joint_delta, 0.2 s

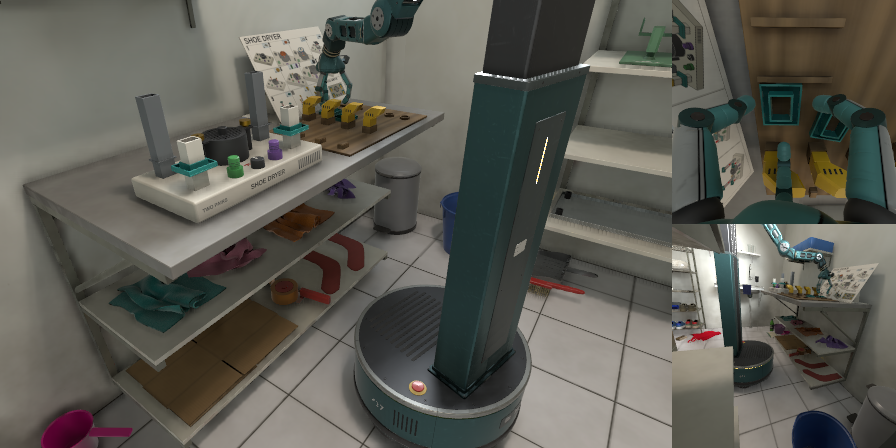R joints 8 33 56 -7 -50 -169, 620 -81 858, 0 0 -100, -96 27 0, 77, tips 0 -47 152, 40 23 152, -40 23 153. Torso joints 761. Base. Camera -526 814 1199, 68 -53 -50, -63 -78 -2

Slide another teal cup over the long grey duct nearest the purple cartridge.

R499504482498516503501t500500500i500500500m500500500
